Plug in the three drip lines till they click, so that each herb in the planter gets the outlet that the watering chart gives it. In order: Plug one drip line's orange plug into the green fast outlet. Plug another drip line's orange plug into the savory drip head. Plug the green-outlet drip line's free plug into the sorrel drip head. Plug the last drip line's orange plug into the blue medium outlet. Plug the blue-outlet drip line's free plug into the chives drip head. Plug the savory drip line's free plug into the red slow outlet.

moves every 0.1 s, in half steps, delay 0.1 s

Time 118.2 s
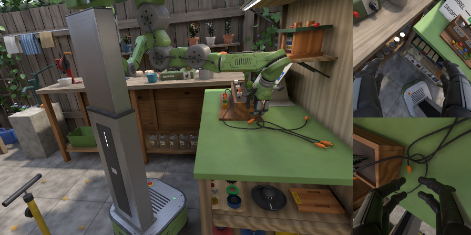C523 R582588466487590541513542410025t518480647i518521646m482520647r482480647e520522472 L469556650559580499542468415126t518574647i518426647m482426647r482574647e410545588

hold
R498500501
R498508506499500502500
R499516512499498504500
R499528520498496506500
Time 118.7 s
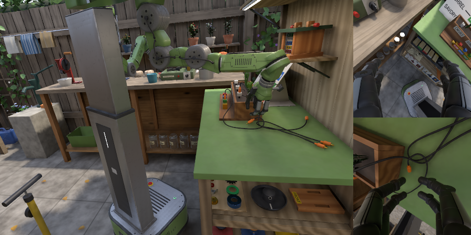C523 R582589466486590540512542410025t518480647i518521646m482520647r482480647e521523472 L469556650559580499542468415126t518574647i518426647m482426647r482574647e410545588

R502540525500496506500
R501544527500496506500
R499540527498496506500
R496534524
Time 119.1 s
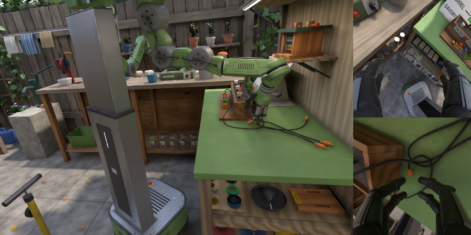C523 R582598472479589540513543410025t518480647i518521646m482520647r482480647e525526474 L469556650559580499542468415126t518574647i518426647m482426647r482574647e410545588

R493528519500498500500
R492524516
R491520510500500500500
R492516506
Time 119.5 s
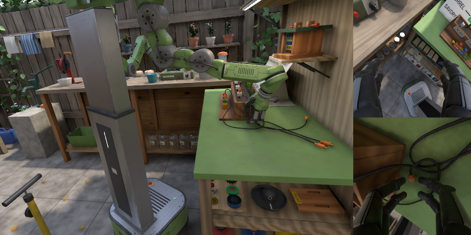C523 R581604476478589539514543411025t518480647i518521646m482520647r482480647e524528475 L469556650559580499542468415126t518574647i518426647m482426647r482574647e410545588

R495510505
hold
hold
R498498499
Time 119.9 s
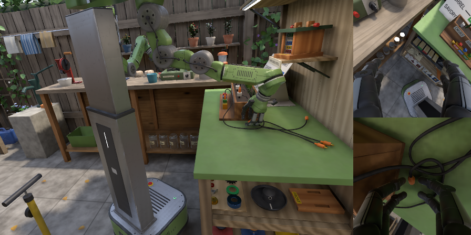C523 R581606477478589539513543411025t518480647i518521646m482520647r482480647e524529476 L469556650559580499542468415126t518574647i518426647m482426647r482574647e410545588

hold
Rt500503500i500497500m500497500r500503500
R499498502t500505500i500495500m500495500r500505500
R499500504t500505500m500495500r500505500
Rt500505500i500495500m500495500r500505500
Rt500505500i500495500m500495500r500505500
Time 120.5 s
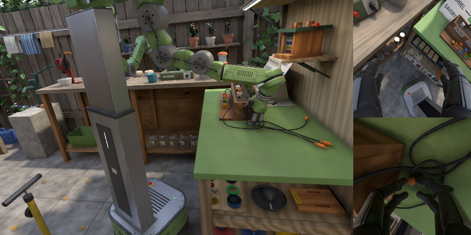C523 R581607477478589539513543411015t518485647i518516647m482515647r482485647e524529476 L469556650559580499542468415126t518574647i518426647m482426647r482574647e410545588

Rt500505500i500495500m500495500r500505500
Rt500499500i500500499m500494500r500505500
Rt500499499i500500499m500494500r500505500
R498498499m500494500r500506500
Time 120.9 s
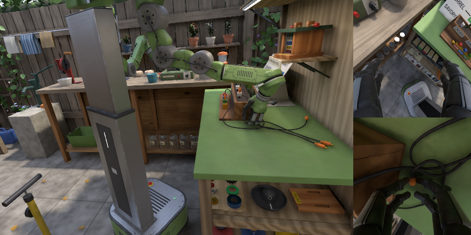C523 R581607477478589539513543411014t518486647i518515647m482508647r482491647e524529476 L469556650559580499542468415126t518574647i518426647m482426647r482574647e410545588

Rt500504499i500496499m500496498r500504498
Rt500510496i500487495m500489494r500511494
Rt500515494i500479491m500482489r500518489
Rt500516492i500477489m500480488r500520488
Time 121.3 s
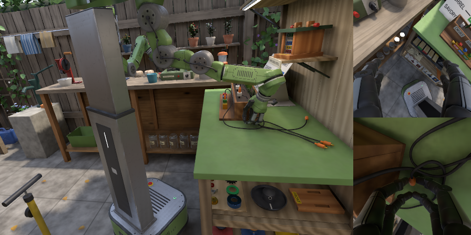C523 R581607477478589539513543411010t518488646i518514646m482505646r482494646e524529476 L469556650559580499542468415126t518574647i518426647m482426647r482574647e410545588

Rt500516493
Rt500515493
hold
hold
R493472488
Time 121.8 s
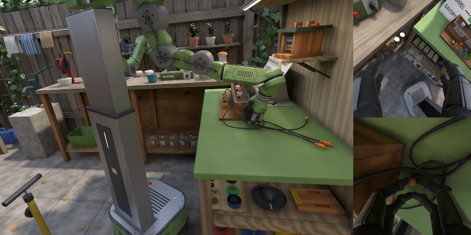C523 R581607477478589539513543411009t518489646i518514646m482505645r482495645e524529476 L469556650559580499542468415126t518574647i518426647m482426647r482574647e410545588

R485446477
R478422480e478472498
R473408487500500500500e473464501 Le501498498
R477402502499502496500
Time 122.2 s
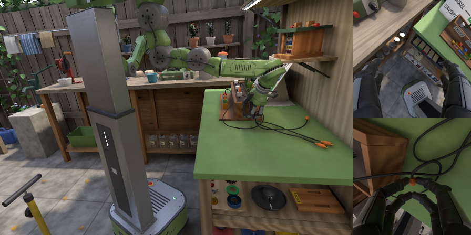C523 R577589473480590539514542410009t518489646i518514646m482505645r482495645e519523476 L469556649559580499542468415126t518574647i518426647m482426647r482574647e410545588

R481402518497504489500e456468519 Le501502502
R490402530496506484500e452480527 Le501504502
R498404539494506482500e458492526
R508410548493506480500e466500528
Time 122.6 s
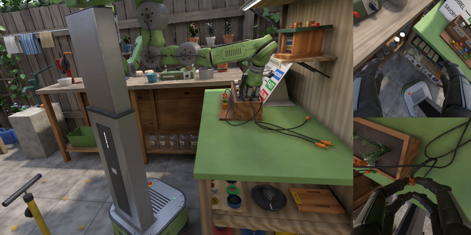C523 R576571479492593536514536408009t518489646i518514646m482505645r482495645e509519481 L469556650559580499542468415126t518574647i518426647m482426647r482574647e410546588

R514416557492508477500e470512527 Le501502502
R515428570492510475500
R512442580493510473500
R506456588491510471500
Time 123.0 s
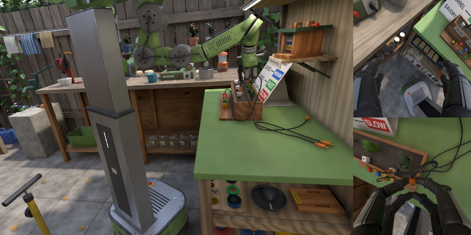C523 R580556493512595529514527405009t518489646i518514646m482505645r482495645e501522487 L469556650559580499542468415126t518574647i518426647m482426647r482574647e410546589

R501470598491510471500
R500484601491508471500
R505492600491508471500
R509498600491510473500
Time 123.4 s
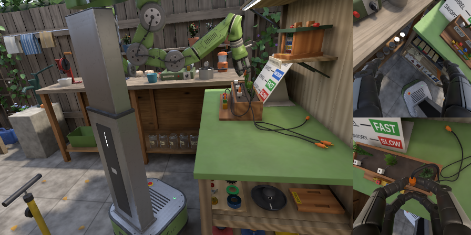C523 R582552514534592519512516402009t518489646i518514646m482505645r482495645e492529494 L469556650559580499542468415126t518574647i518426647m482426647r482574647e410546589

R513502601493510473500
R513508599493508473500
R514514597493508473500
R508526595492508475500
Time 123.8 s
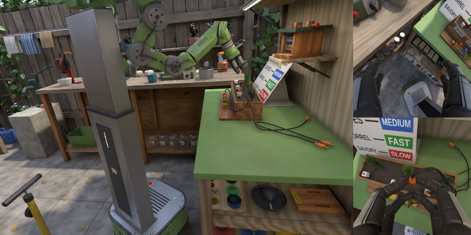C523 R585553536552585510507508401009t518489646i518514646m482505645r482495645e490535499 L469556650559580499542468415126t518574647i518426647m482426647r482574647e410546589

R501540589492506475500
R494554577493506480500
R490562560496504484500
R494560538498502491500
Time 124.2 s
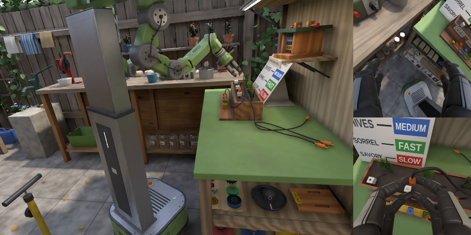C523 R585563553565576503503502400009t518489646i518514646m482505645r482495645e489540504 L469556650559580499542468415126t518574647i518426647m482426647r482574647e410546588

R499552518
R501530504
hold
hold
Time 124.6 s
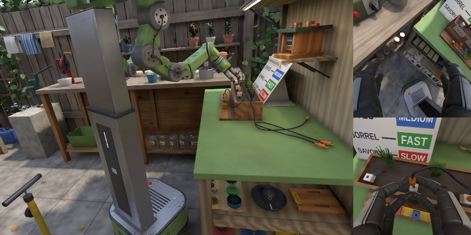C523 R585571556566575503503501400009t518489646i518514646m482505645r482495645e488542504 L469556650559580499542468415126t518574647i518426647m482426647r482574647e410546588

hold
hold
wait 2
R499504498t500518491i500473486m500476486r500524486
R499508498t500527484i500461475m500465474r500535475
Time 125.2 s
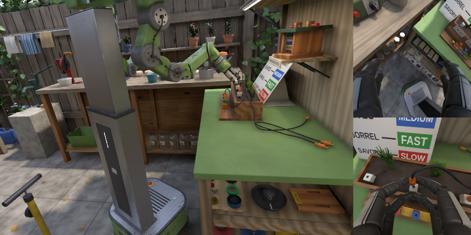C523 R585571556566575503503501400009t518489646i518514646m482505645r482495645e488542504 L469556650559580499542468415126t518574647i518426647m482426647r482574647e410546588

R497512497t500529482i500459472m500463471r500537472
R495516497m500463471r500537471
R495518497
R497516497m500463471
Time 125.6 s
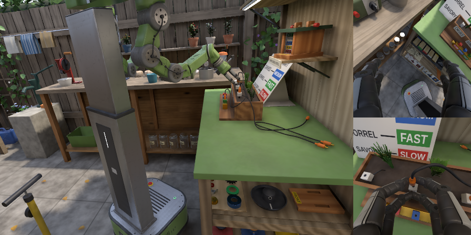C523 R585574555566575503503501400008t518489645i518513646m482504645r482495645e487543503 L469556650559580499542468415126t518574647i518426647m482426647r482574647e410546588

R499514498
R499512498
R499510498
R499510498
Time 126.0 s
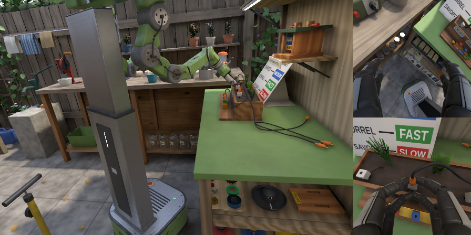C523 R585577555566575503503501400008t518489645i518513646m482504645r482495645e487544503 L469556650559580499542468415126t518574647i518426647m482426647r482574647e410546588

R499510498
R499510498
hold
hold
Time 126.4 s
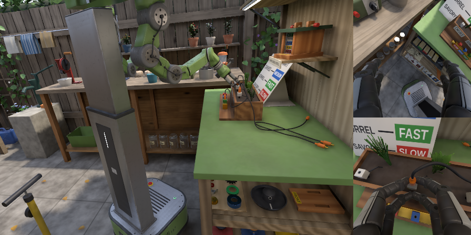C523 R585578555566575503503501400008t519489645i518513646m482504645r482495645e487544503 L469556650560580499542468415126t518574647i518426647m482426647r482574647e410546589

hold
R500512500
R500518500
R500524500
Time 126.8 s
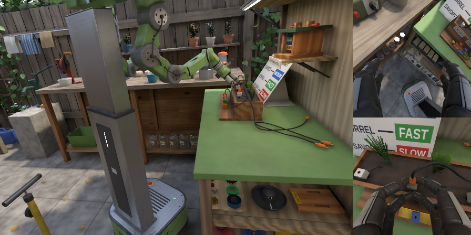C523 R585578555566575503503502400008t519490645i518513646m482504645r482495645e487544503 L469556650560580499542468415126t518574647i518426647m482426647r482574647e410546589

R500532500
R500536500
R502532499
R502532499
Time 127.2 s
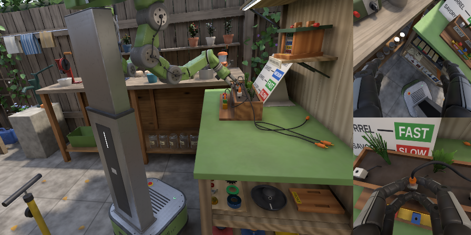C523 R585580555567574503503502400008t519490645i518514645m482504645r482495645e487545503 L468556650560580499542468415126t518574647i518426647m482426647r482574647e410546589

R501530498
R501524498
R501518498
R499510498
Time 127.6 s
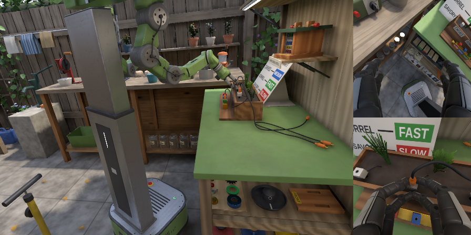C523 R585580555567574503503502400008t519490645i518514645m482504645r482495645e487545503 L469556650560580499542468415126t518574647i518426647m482426647r482574647e410546589

R499506498
R499506498
hold
hold
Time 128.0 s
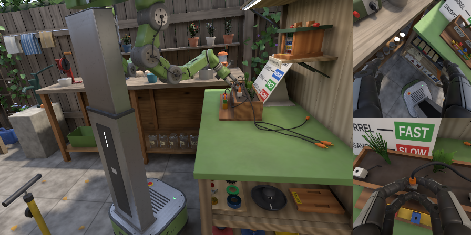C523 R585580555566575503503501400008t519490645i518514645m482504645r482495645e487545503 L469556650559580499542468415126t518574647i518426647m482426647r482574647e410546589

R499502498
R499500498
R499496498
R496494499
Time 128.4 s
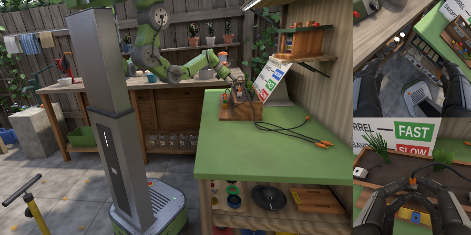C523 R585579555566575503503501400008t518490645i518513645m482504645r482495645e487545503 L469556650559580499542468415126t518574647i518426647m482426647r482574647e410546589

R498494499
hold
R499500498
R499504498
